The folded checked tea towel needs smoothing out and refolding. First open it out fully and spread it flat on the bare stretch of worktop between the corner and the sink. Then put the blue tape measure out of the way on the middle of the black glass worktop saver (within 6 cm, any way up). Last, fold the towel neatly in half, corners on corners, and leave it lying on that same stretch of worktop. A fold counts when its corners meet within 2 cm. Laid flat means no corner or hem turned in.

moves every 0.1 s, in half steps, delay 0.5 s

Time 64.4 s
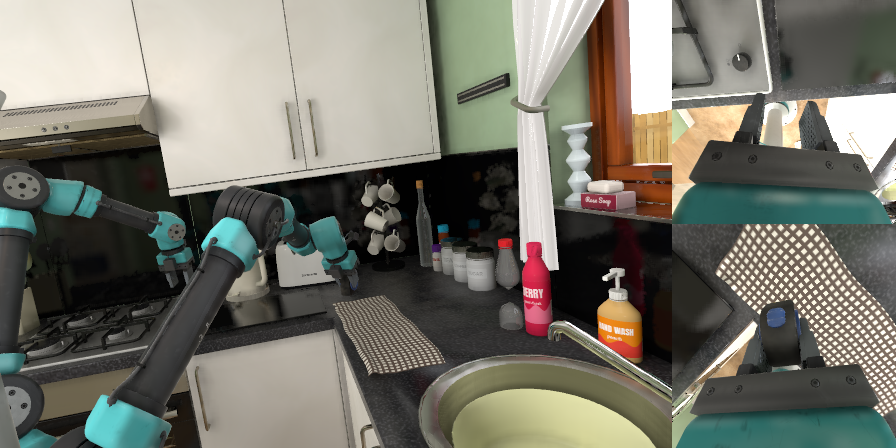C508 R499589556521588542590500457032 L367575571502599517599500490044

R404510558502484501500
R407510555500484500500
R405510554500486500500
R403512555501486498500
R405512556500484500500
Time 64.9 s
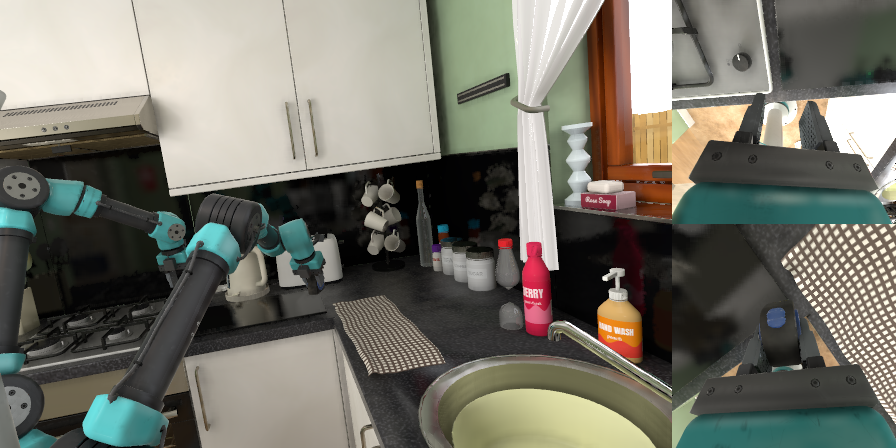C508 R472590571515589544595500468032 L367575571502599517599500490044

R407510555502484501500
R413514550502486501500
R427520545500490500500
R450526534500494500500
R466530524502496501500
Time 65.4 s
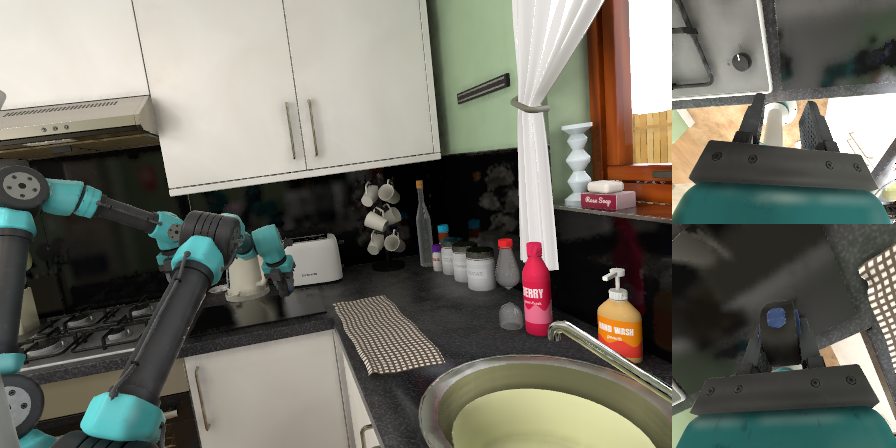C508 R445594586509589546598500482032 L367575571502599517599500490044

R481532519
R486536516500498500500
R488534515
R492528512
R496516505
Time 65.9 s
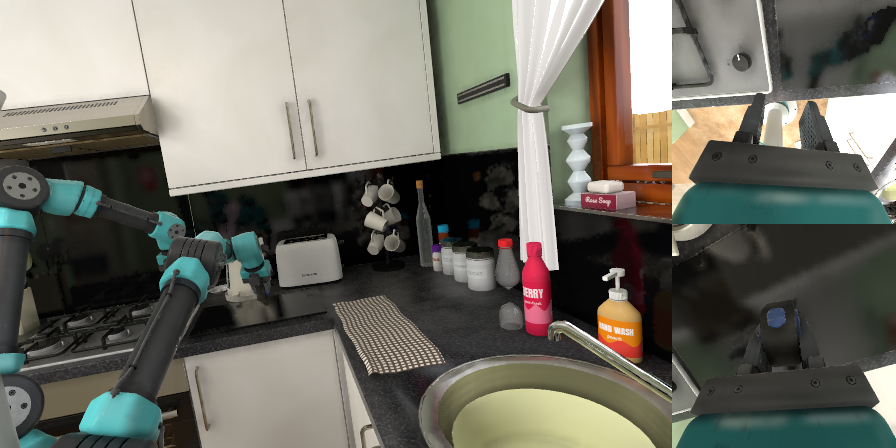C508 R424599599503589546600500493032 L367575571502599517599499490044

R500504500
hold
hold
R500500500
R500502500
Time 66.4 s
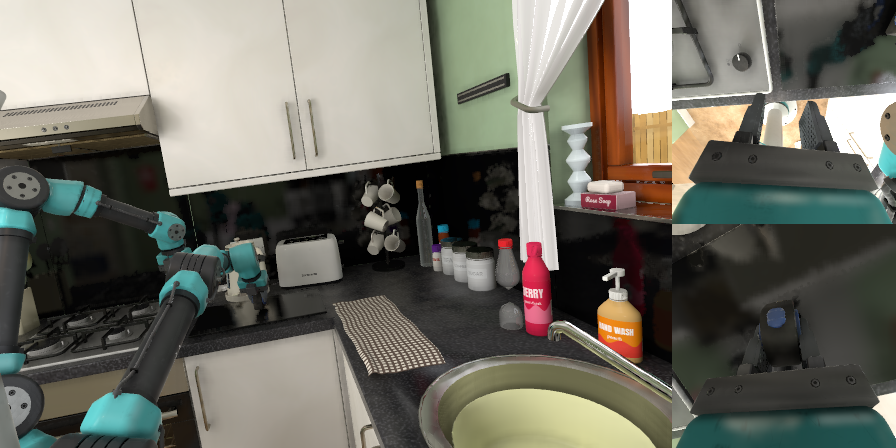C508 R420608603503588547600500494032 L367575571502599517599499490044

R500506500
R500508500
R500508500
R500498500
hold
hold
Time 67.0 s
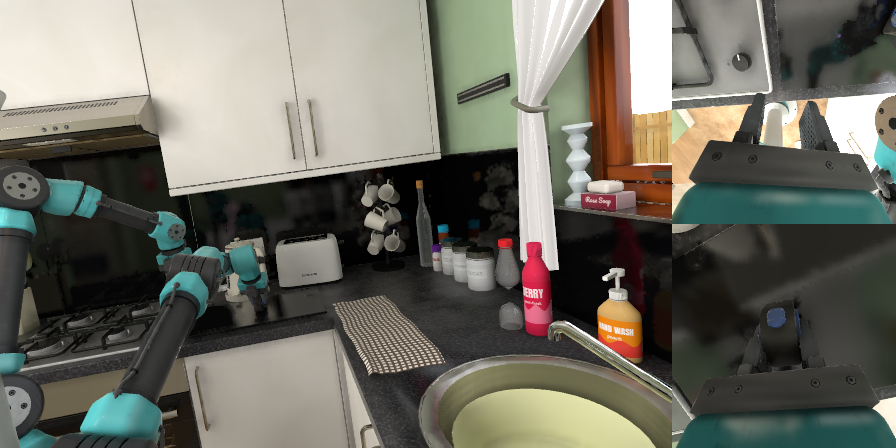C508 R420609603503588547600500494032 L367575571502599517599499490044

hold
hold
hold
R500500500500500500534
R500502500
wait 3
